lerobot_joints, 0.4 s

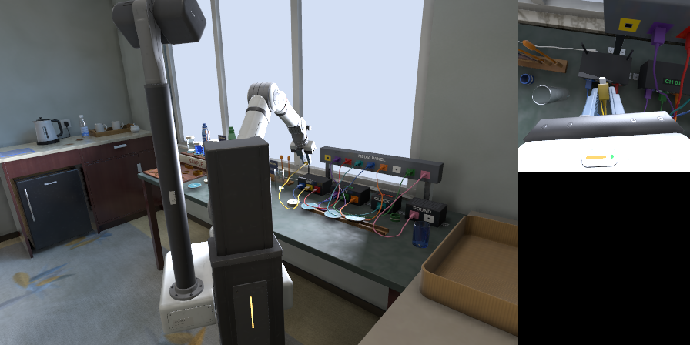R joints 38 38 83 -6 31 11, 619 -452 183, 34 -34 -88, -70 -71 0, 19. Torso joints 430. Base. Camera -815 88 615, 93 -19 -30, -22 -97 -6
{"j1.pos": 37.9, "j2.pos": 37.6, "j3.pos": 82.7, "j4.pos": -6.3, "j5.pos": 31.4, "j6.pos": 11.0, "grip.pos": 17, "t1.pos": 429.5, "forward.pos": 0.0, "left.pos": 0.0, "turn_left.pos": 0.0}

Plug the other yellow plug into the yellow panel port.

{"j1.pos": 39.8, "j2.pos": 45.8, "j3.pos": 67.9, "j4.pos": -14.9, "j5.pos": 36.3, "j6.pos": 26.1, "grip.pos": 9, "t1.pos": 429.5, "forward.pos": -0.1, "left.pos": 0.0, "turn_left.pos": 0.0}
